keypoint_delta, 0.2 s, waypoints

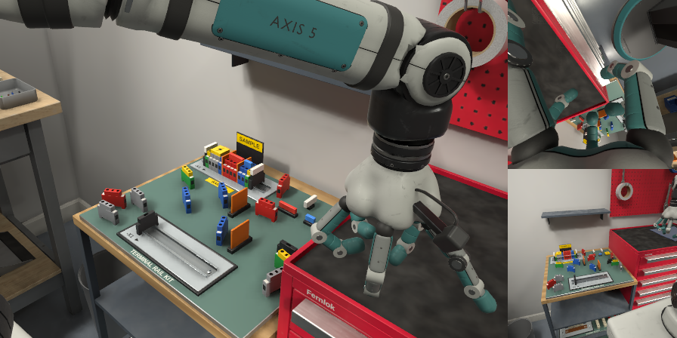R 158 379 423, 0 100 0, -80 0 61, 101, tips 0 -122 125, 32 -10 144, 16 22 108, -16 22 108, -32 -11 145. Base. Camera 650, 1 50 86, 100 -3 0

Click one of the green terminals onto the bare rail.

R500497502501499495497499504t500499498i502499502m500500500r500500500l498499502 B500500500
